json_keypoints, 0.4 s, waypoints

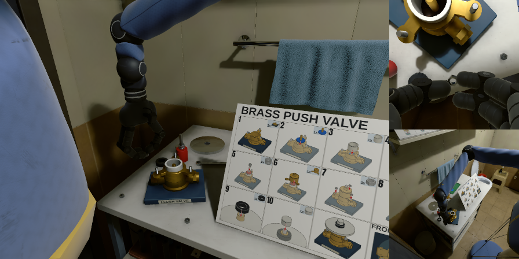R 635 132 887, 0 -1 -100, -88 48 0, 4, tips 0 -16 159, 15 12 160, -15 9 159. Camera 70 -281 1276, 84 36 -42, 37 -93 -4
{"arm": {"points": [635.7, 133.4, 1006.7, 645.8, 126.6, 886.7, 624.5, 138.3, 886.7], "thumb": [0.0, -16.2, 159.0], "index": [15.2, 12.1, 160.3], "middle": [-15.2, 9.2, 158.8]}}

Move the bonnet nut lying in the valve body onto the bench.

{"arm": {"points": [613.6, 156.1, 944.4, 623.0, 156.6, 824.4, 603.1, 155.7, 824.5], "thumb": [0.0, -12.7, 157.5], "index": [15.2, 6.0, 157.2], "middle": [-15.2, 8.2, 158.8]}}
